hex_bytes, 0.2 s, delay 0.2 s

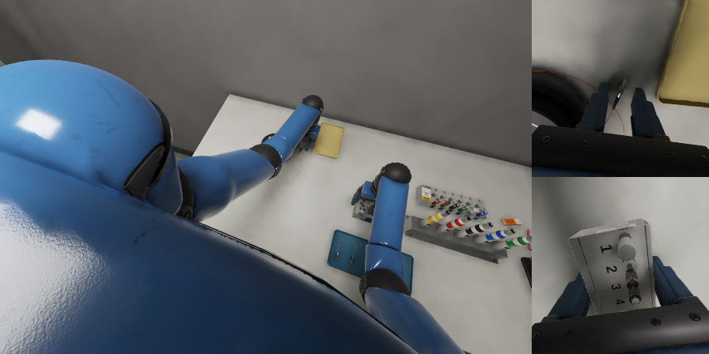R 373 786 314, 0 100 0, -94 0 34, 74. L 160 783 585, 0 100 -1, 92 -1 -38, 32. Base. Camera 1606, 0 88 48, 100 0 0

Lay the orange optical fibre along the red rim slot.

80080080080080080050F8028078057FD7F57F8A9C800800800
